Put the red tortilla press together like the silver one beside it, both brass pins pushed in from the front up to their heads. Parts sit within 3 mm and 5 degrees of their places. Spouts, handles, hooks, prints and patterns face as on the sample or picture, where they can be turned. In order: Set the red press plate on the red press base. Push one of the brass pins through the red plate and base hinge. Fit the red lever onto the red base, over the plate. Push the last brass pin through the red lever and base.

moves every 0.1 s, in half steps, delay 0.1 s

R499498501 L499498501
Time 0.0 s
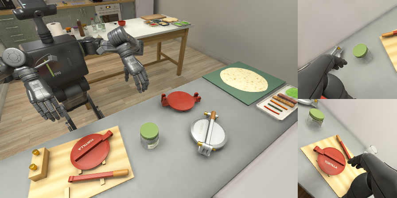C542 R397608354500600500567500425096t515488623i521606624m504606625r487607622l472604602e314579333 L479601386500600500433500574096t515512623i521394624m504394625r487393622l472396602e477591472

Rm500498500
Ri498500500m500481499r500489501l500498501
Ri496500500m500456485r500458494l502476507
Ri495500500m502444462r502436467l506446496
Rm502458456r503449447l507439468
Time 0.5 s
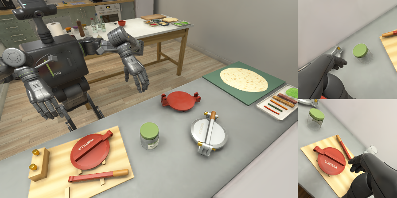C542 R397608354500600500567500425086t515488623i518605624m504573618r487578620l473590608e314579333 L479601386500600500433500574096t515512623i521394624m504394625r487393622l472396602e477591472

Ri498500500m502482468r502476456l504462454
Rl502488463
Rm500499494l500500483
Rm500500496r500501495l501500494
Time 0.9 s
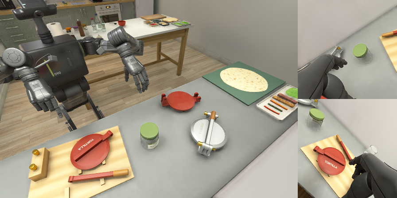C542 R397608354500600500567500425072t515488623i516605624m506544578r490540571l478539563e314579333 L479601386500600500433500574096t515512623i521394624m504394625r487393622l472396602e477591472

Rr500500498 Lt507496501i500497499m500499500
Rm500500498r500500498 Lt537473501i501491496m500491499r500496499
Rr500500498 Lt558443487i503475486m500478495r498487495l497496497
Rr500500498 Lt551418467i505470479m500461483r496472485l494491493
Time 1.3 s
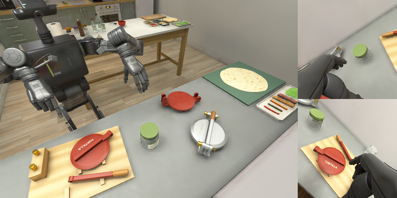C542 R397608354500600500567500425072t515488623i516605624m506544574r490540567l479539560e314579333 L479601386500600500433500574089t551489624i522385620m504384624r487388620l471395602e477591472

Lt511412453i505470475m500464479r496469480l490484486
Lt486438463i503484485l491484485
Li501495495m500491491r499491492l494492492
Lt490491495i499501501m500499499
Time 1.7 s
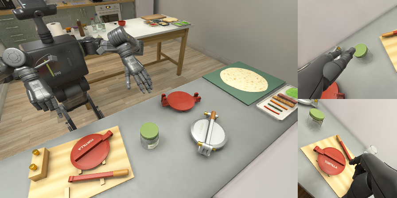C542 R397608354500600500567500425072t515488623i516605624m506544574r490540566l479539559e314579333 L479601386500600500433500574033t563402577i526359601m504348604r483358601l462381590e477591472

Lt495505505i493525519m500520514r500509508l499501500
Lt492520512i491558527m500574519r502555520l502523512
Lt482534511i493578519m501601486r505593496l510562505
Lt470544501i497562506m502581456r506585461l515575476
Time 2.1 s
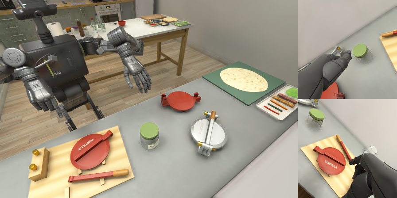C542 R397608354500600500567500425072t515488623i516605624m506544574r490540566l479539559e314579333 L479601386500600500433500574000t551417588i517413628m504420621r484413620l466410605e477591472

Lt471535495m502537457r506547447l512552456
Lt481523494i501516496m501508480
Li500507498m501502493r500502489l503501484
Lt496503496m500500495r500500496
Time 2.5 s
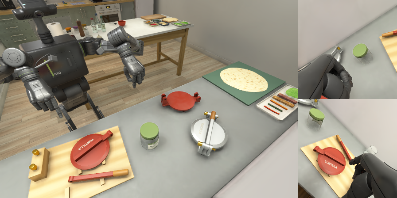C542 R397608354500600500567500425072t515488623i516605624m506544574r490540566l479539559e314579333 L479601386500600500433500574000t524453584i517449626m506456579r490460568l477462563e477591472

R503502497t500506501i500495501 Lt498502498i500504499l500500498
R513510490500498500500t500511501i500489501 Lt498502498i500502500
R530524477t500511501i500489501
R551538463500496500500t500513500i500488500
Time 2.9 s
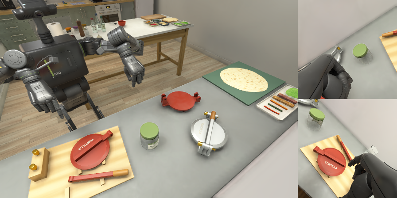C542 R401610351500600500567500426057t515498624i516595625m506544574r490540566l479539559e316581333 L479601386500600500433500574000t521456580i517453624m506456574r490460566l477462560e477591472

R562548455499494499500t500513500i500487500
R568552450499494499500t500513500i500487500 L499498501i500501500
R569554448499494499500t500513500i500487500
R569556448499494499500t500512500i500488500e538528503 Li500499500
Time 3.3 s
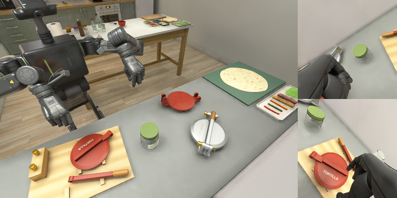C542 R415622340499600500571501429034t515513624i516580625m506544574r490540566l479539559e324588333 L479601386500600500433500574000t521456580i517453624m506456574r490460566l478462560e477591472

R562556452499494499500t500510500i500488500e534524504 Li500499500
R552558459499494499500t500509500i500496500
R538560473t500503500i499496500 Li500498501
R522562485500498497500t500503500i499497500 Li500498501
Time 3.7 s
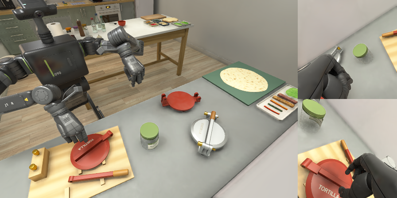C542 R427635331499600500573501432018t515524624i516571625m506543574r490540566l479539559e331593334 L479601386500600500433500574000t521456580i518454624m506456574r490460566l478462560e477591472

R509550492t500500499i500499500
R501532499t501513497i502487497m500500499r500501498l500500499
R499516501499500499500t500502500i500499500m500500501r500501500l500501500
Rt501509499i501490498m500500499r500500499l500500499
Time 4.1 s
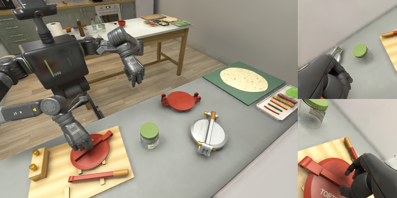C542 R429643330500600500574500432007t516531623i516562624m506543574r490540565l479539559e332598334 L479601386500600500433500574000t521456580i518452625m506456574r490460566l478462560e477591472

Rt501518495i502482494m500500497r500500497l500501498
Rt499496501i499504501m500500501r500500501l500500501
Rt499491502m500500502
Rr500500502l500500501
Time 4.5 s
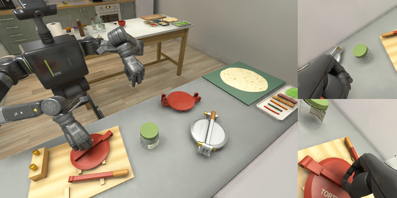C542 R429643330500600500574500432006t515532623i516562625m506543574r490540566l478539559e331598334 L479601386500600500433500574000t521456580i518452625m506456574r490460566l478462560e477591472

Rl501500500
R496496501
hold
hold
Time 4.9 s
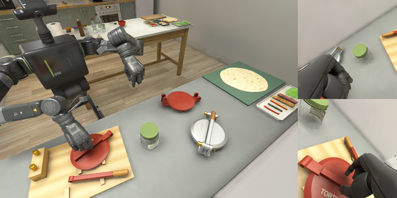C542 R428643330500600500574500432014t515527624i515567626m506543575r490540566l479539559e331598334 L479601386500600500433500574000t521456580i518452625m506456574r490460566l478462560e477591472

hold
R499500501
R499506501
R499516501
R500522500
R500524500
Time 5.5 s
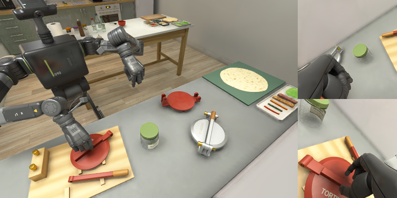C542 R428645330500600500574500432014t515526624i515567626m506543575r490540566l479539559e331599334 L479601386500600500433500574000t521456580i518452625m506456574r490460566l478462560e477591472

R497522500
R497516500e500500500
R500508500e500498500
R500502500
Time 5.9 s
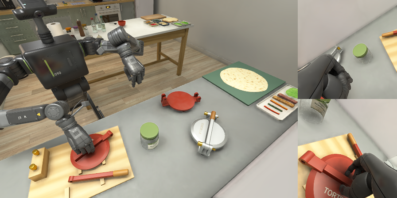C542 R429650330501600500574500432014t515526624i515567625m506543575r490540566l479539559e331601334 L479601386500600500433500574000t521456580i518452625m506456574r490460566l478462560e477591472

R499502501
hold
Rt500503500i500497500
Rt500505500i500495500
hold
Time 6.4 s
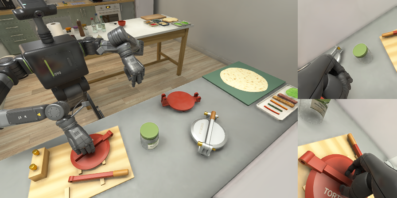C542 R429650330501600500574499432014t515526624i515567625m506543575r490540566l479539559e331601334 L479601386500600500433500574000t521456580i518452625m506456574r490460566l478462560e477591472

Rt500501500i500494500
Rt500499500i500494500
Rt500499500i501494500
Ri501493500
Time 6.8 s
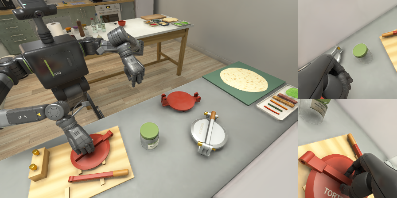C542 R429650330501600500574499432009t515528625i515560626m506543575r490540566l479539559e331601334 L479601386500600500433500574000t521456580i518452625m506456574r490460566l478462560e477591472

Ri501493500
Ri501492499
Rt501519495i503482493m500500498r500500499l500500499
Rt504535486i507468482m500500497r500500497l500500497
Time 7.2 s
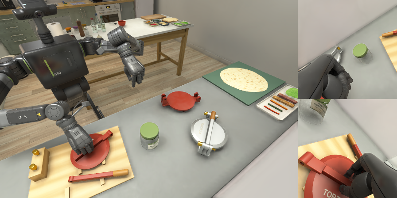C542 R429650330501600500574499432008t515526625i516556627m506543575r490540566l479539559e331601334 L479601386500600500433500574000t521456580i518452625m506456574r490460566l478462560e477591472

Rt507547475i510459470m500500497
Rt506546476i509460472m500500497r500500497
Rt506547476i509459472m500500497r500500497l501501498
Rt506545476m500500497l501501498
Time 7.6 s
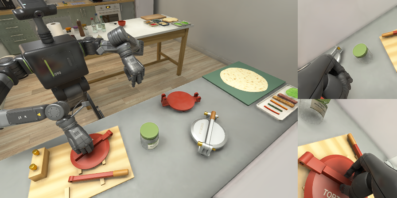C542 R429650330501600500574499432005t515529624i516555626m506544571r490540563l479539556e331601334 L479601386500600500433500574000t521456580i518452625m506456574r490460566l478462560e477591472

Ri510458471m500500497r500500497l500501498
hold
Ri510457471m500500497r500501497l500500498
R496500501
R496496501t506544477m500500497r500501498l500501498
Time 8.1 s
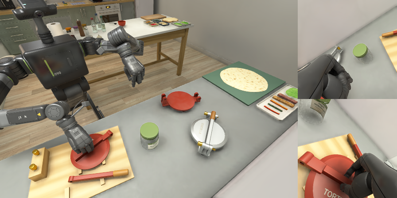C542 R429650330501600500574499432005t515530624i516556626m506544567r490541559l479541553e331601334 L479601386500600500433500574000t521456580i518452625m506456574r490460566l478462560e477591472

R496490501
R499482501m500501498r500501498l500501498
R499474501
R499466501
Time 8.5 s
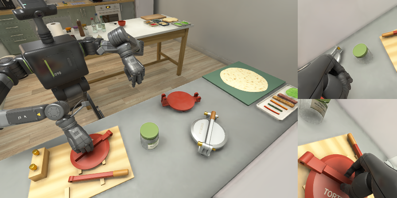C542 R429650330500600500574500432005t515531624i516556626m506544564r490541557l478542552e331601334 L479601386500600500433500574000t521456580i518452625m506456574r490460566l478462560e477591472

R499468501i510456470m500500499r499502499
R500474503
R500474503
Rt507541478i510454469
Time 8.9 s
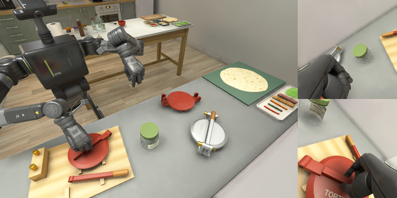C542 R429646330500600500574500432004t514532624i516557626m506545563r490543555l478542551e331599334 L479601386500600500433500574000t521456580i518452625m506456574r490460566l478462560e477591472

hold
hold
R497482503
R497470503
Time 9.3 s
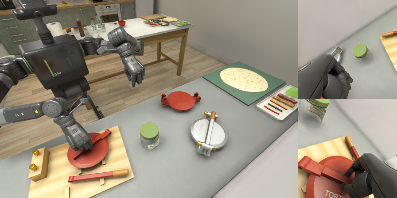C542 R429645330500600500574500432004t514532624i516557626m506545563r490543555l478542551e331599334 L479601386500600500433500574000t521456580i518452625m506456574r490460566l478462560e477591472

R499452501
R497440503
R497430503
R497424503
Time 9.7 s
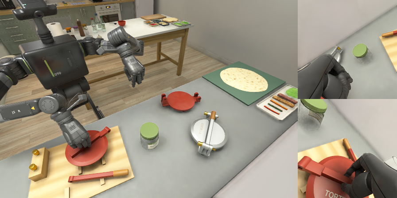C542 R429638330500600500574500432004t514532624i516557626m506545563r490543555l478542551e331596334 L479601386500600500433500574000t521456580i518452625m506456574r490460566l478462560e477591472

R499424501t508541478e511462503
R500426503e506462503
R497434503e506470503
R497444503e506474503
